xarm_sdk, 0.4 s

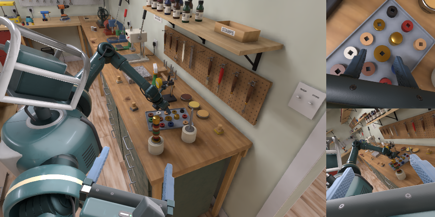R 259 -299 488, 34 94 -7, 90 -35 -26, 110. L 530 373 79, 48 24 -84, 46 -89 0, 54. Base. Camera 235 -525 778, 24 77 -59, 96 -27 3
right.set_servo_cartesian([259.1, -298.5, 488.3, -104.8, -74.2, -5.7])
right.set_gripper_position(850)
left.set_servo_cartesian([529.9, 373.0, 79.5, 179.8, -32.6, 27.3])
left.set_gripper_position(419)
base.move(0.0, 0.0, 0.0)

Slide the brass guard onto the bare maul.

right.set_servo_cartesian([258.6, -298.5, 488.4, -104.8, -74.2, -5.8])
left.set_servo_cartesian([553.0, 373.7, 58.5, 179.8, -33.1, 32.3])
base.move(-0.2, 0.2, 0.0)
